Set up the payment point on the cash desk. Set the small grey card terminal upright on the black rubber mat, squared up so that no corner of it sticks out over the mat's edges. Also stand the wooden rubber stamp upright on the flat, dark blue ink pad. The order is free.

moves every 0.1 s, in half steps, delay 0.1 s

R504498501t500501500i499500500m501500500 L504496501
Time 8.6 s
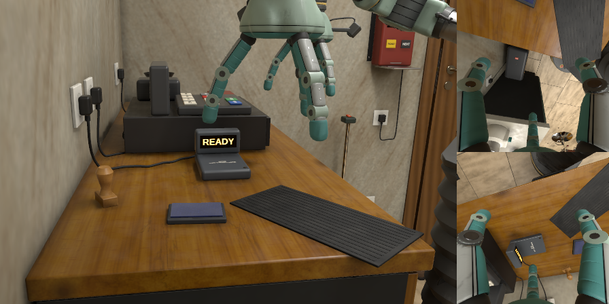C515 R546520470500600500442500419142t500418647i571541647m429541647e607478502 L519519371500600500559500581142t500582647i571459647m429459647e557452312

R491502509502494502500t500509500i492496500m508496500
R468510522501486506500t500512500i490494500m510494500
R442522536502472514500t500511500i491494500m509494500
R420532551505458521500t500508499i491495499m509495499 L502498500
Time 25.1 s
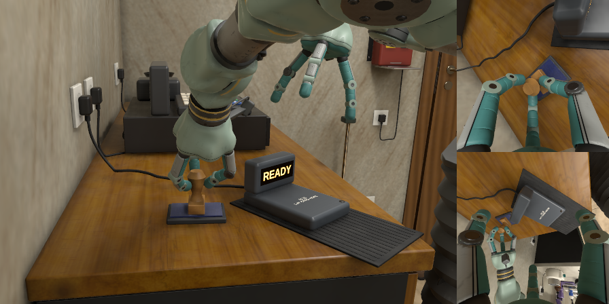C515 R541523433474593475566498425142t500418647i571541646m429541646e601487499 L492553413485583553595526486030t500521647i521489647m480488647e532481322

L511426477t500505500i503498500m496498500
L513406478t500513500i510494500m489494500
L521392483t500521500i517490499m482490500
L531392484t500525500i522487499m478487500
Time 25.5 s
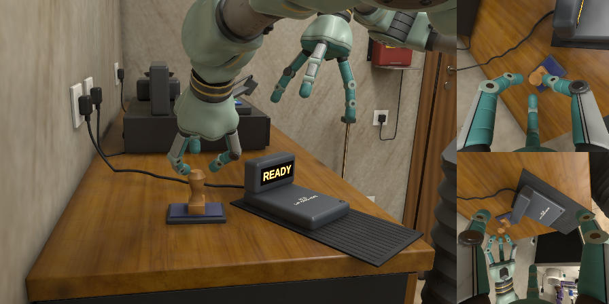C515 R541523433474593475566498425142t500418647i571541646m429541646e601487499 L493543410485583554595527486044t500530647i526485647m474485647e535478318

L543402484t500526500i524486500m476486500
L553420482t500526500i524486500m476486500
L556438480t500526499i524486499m475486499
L551454481t500522500i519489499m479488499e520498473
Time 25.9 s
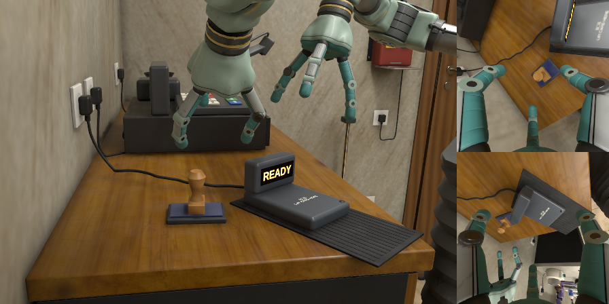C515 R541523433474593475566498425142t500418647i571541646m429541646e601487499 L500527407485583554595527486117t500566647i557467647m442466648e541473312

L536470487t500515500i514492499
L521484495
Lt500503499
L506496501
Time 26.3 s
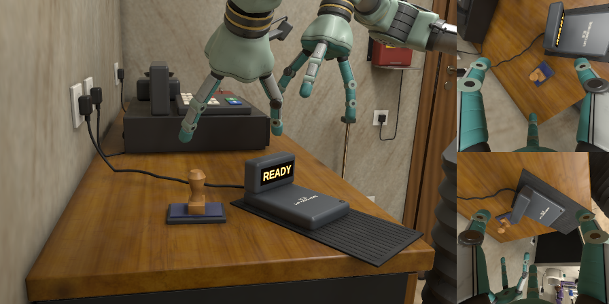C515 R541523433474593475566498425142t500418647i571541646m429541646e601487499 L504524405485583553595527486142t500581647i571459646m429459646e543473310

hold
hold
hold
hold
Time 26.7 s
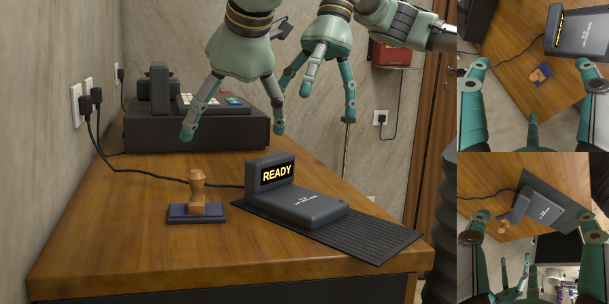C515 R541523433474593475566498425142t500418647i571541646m429541646e601487499 L504524405485583553595526486142t500582646i571459646m429459646e543473310

hold
hold
hold
hold
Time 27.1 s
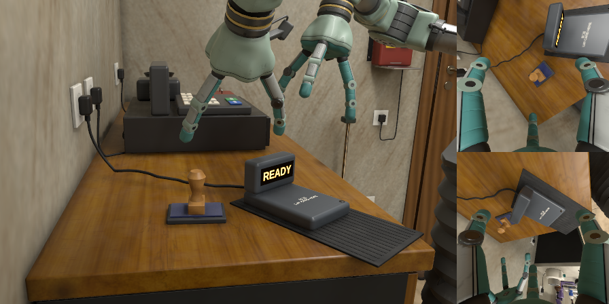C515 R541523433474593475566498425142t500418647i571541646m429541646e601487499 L504524405485583553595526486142t500582646i571459646m429459646e543473310

hold
